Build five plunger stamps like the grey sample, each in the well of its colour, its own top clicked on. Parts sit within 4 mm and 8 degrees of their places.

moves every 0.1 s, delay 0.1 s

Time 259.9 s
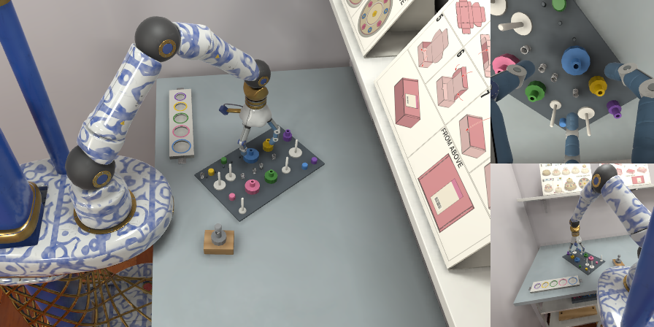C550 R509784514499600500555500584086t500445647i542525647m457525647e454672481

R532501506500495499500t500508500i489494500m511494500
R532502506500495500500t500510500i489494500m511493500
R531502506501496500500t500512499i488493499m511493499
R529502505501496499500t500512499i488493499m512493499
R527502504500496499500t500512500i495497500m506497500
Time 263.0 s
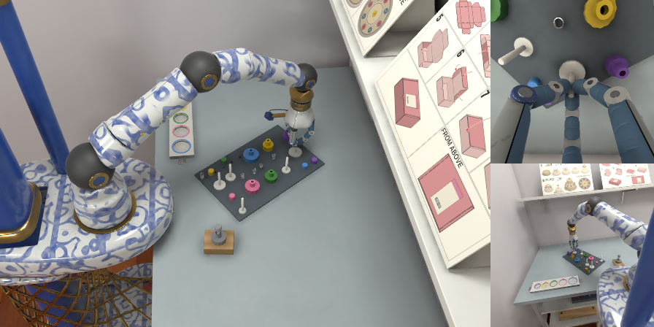C550 R539792521500600500540500592003t500489646i508504646m492504646e474697485

R489477500e488481500
R478471501e480471500
R463472503
R452478504
R446486504
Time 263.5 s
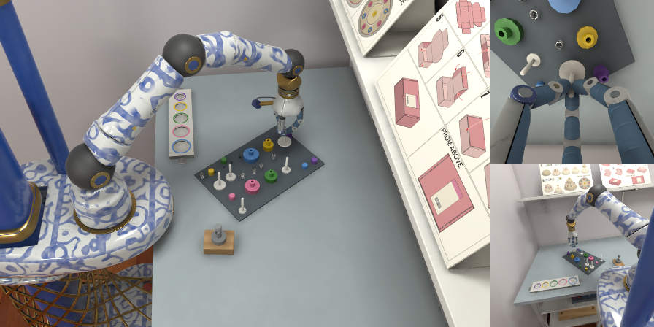C550 R528780522501600500540500592003t500489646i508504646m493504646e466685484

R444492504
R443497504
R442500504
R443502504
R443504504
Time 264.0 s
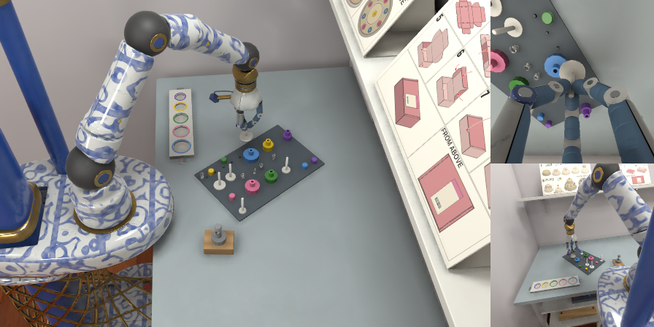C550 R498777523501600500540499591003t500489646i508504646m493504646e448669482

R443505504
R443504504
R444504503
R447505503
R455506503
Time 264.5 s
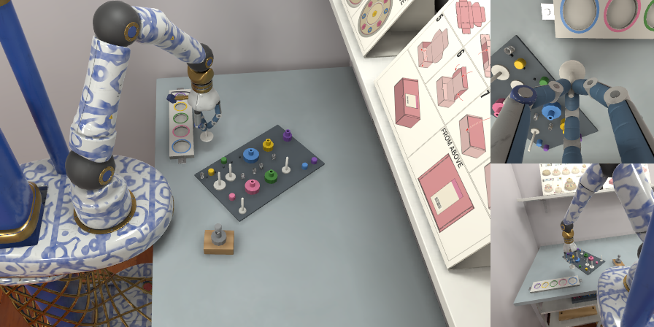C550 R467780525501600500540500591003t500489646i508504646m493504646e433661479

R464506503
R476506502
R485505501
R494503500
hold
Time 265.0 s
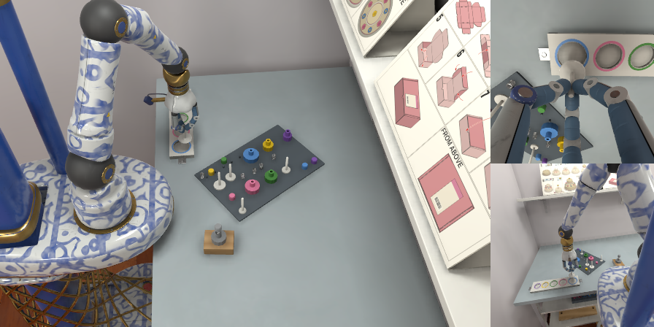C550 R453783526500600500540500591003t500489646i508504646m493504646e427660479

Rt500506497i494495497m506495497
hold
R499500500
R498503500
R497506500
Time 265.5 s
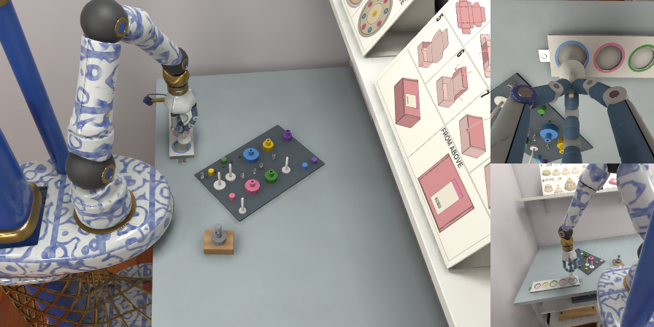C550 R453783526500600500540500591003t500489646i508504646m492504646e427660479

R495510499
R493513499e498504509
R494511499
R496507500
R498503500
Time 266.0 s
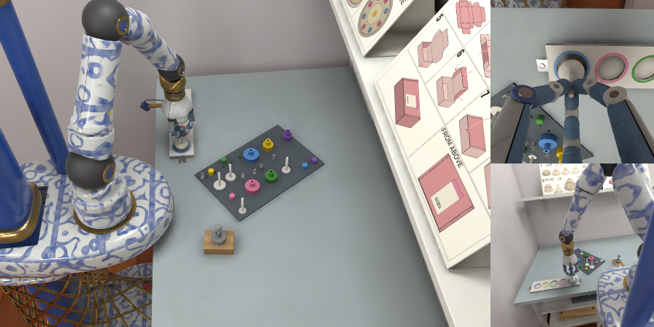C550 R450789526500600500540500591003t500489646i508504646m492504646e427661483

hold
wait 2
R500501500
R501502500
R501504500
R500505500
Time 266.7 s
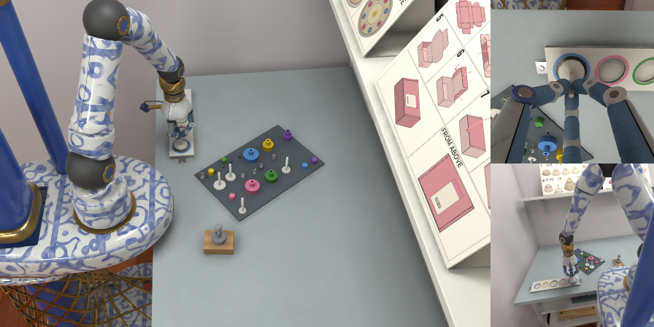C550 R450790526500600500540500591003t500489646i508504646m492504646e427662484

R500506499
R500505499
R500503500
hold
R500500500
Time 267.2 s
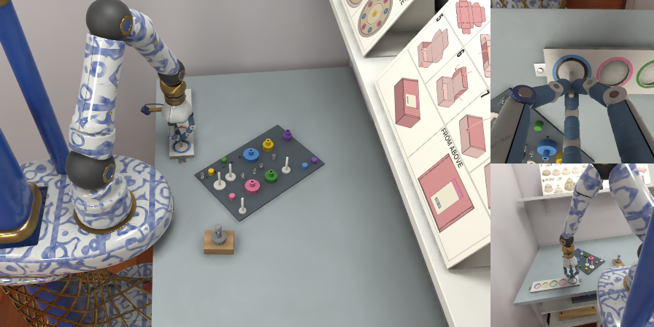C550 R450793526500600500540500591003t500489646i508504646m492504646e428663486

hold
Rt500505498m505497497
Rt500502499i498498499m502499499
R500499500t500499500i501500500m499500500
Rt500499500i501501500m499501500
Rt500498500i502501500m498501500
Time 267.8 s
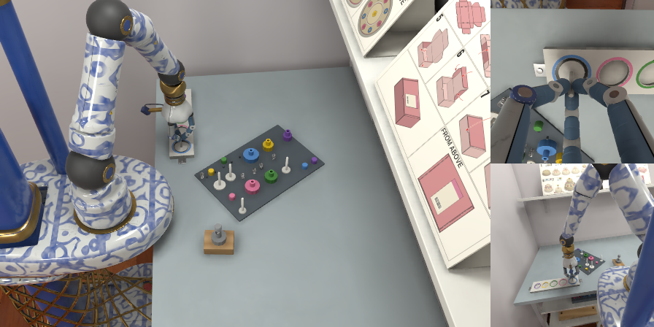C550 R450793526500600500540500591004t500488646i508504647m492504647e428663486

Rt500498500i502501500m498501500
Rt500496500i504503500m496502500
Rt500491500i509505500m491505500
Rt500493500i508505500m492505500
hold
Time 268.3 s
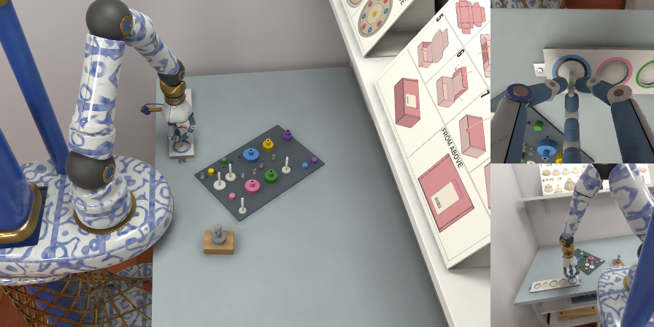C550 R450792526500600500540500591014t500483646i513507647m488506647e428663486

hold
R501494499
R502487497
R508480489
R516477481
